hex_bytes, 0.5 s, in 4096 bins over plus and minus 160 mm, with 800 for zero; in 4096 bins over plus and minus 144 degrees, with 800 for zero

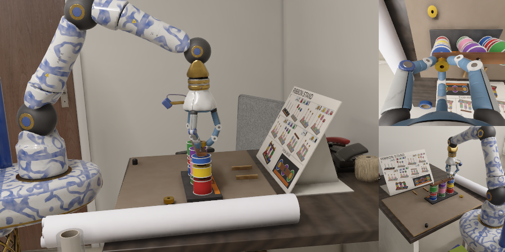R 18 278 1144, -1 100 -1, 43 1 90, 24, tips 0 -20 146, 17 10 146, -18 10 146. Base. Camera 449, -1 20 98, 100 5 0

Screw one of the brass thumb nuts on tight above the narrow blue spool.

7FD805840800800800EE5800800800800800800800800800800800800
